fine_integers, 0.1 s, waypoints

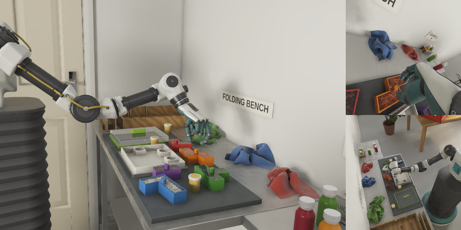R 618 -453 100, 0 0 -100, 58 -81 0, 32, tips 15 24 124, 24 71 125, 6 70 125, -10 41 66, -21 39 59. Base. Camera -13 -1327 421, 51 84 -21, 86 -51 3
61828,-45270,9979,29890,9630,-69,3195,1499,2350,12444,2381,7055,12516,602,7037,12536,-970,4072,6619,-2087,3903,5926,0,0,0

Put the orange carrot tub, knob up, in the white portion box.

61858,-45309,9877,29897,9626,-80,3035,1499,2550,12444,2383,7058,12539,602,6937,12536,-979,3979,6609,-2130,3894,5989,-16,6,1
